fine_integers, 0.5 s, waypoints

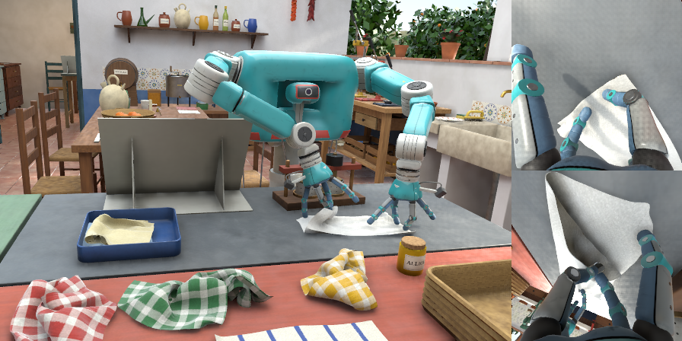R 483 -70 45, 30 35 -89, -76 65 0, 0, tips 0 -7 123, 75 0 122, 0 6 122, -75 0 122. L 563 112 13, 0 1 -100, 100 -8 0, 27, tips 0 20 123, 96 0 108, 0 -20 123, -96 0 108. Base. Camera 1489 -644 452, -91 32 -26, 32 95 4
48270,-6991,4523,-11263,24506,2772,0,0,-659,12292,7526,0,12169,0,578,12238,-7545,0,12223,56316,11165,1338,-23021,-21239,-179,2677,0,2006,12322,9633,0,10840,0,-2011,12311,-9649,0,10827,0,0,0

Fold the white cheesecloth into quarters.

48594,-7426,4755,-11213,24439,2858,0,0,2184,9944,7472,0,12132,0,-3125,8589,-7477,0,12217,56311,11178,989,-23016,-21222,-152,2971,0,2197,12320,9596,0,10885,0,-2189,12394,-9556,0,10874,-4,0,0
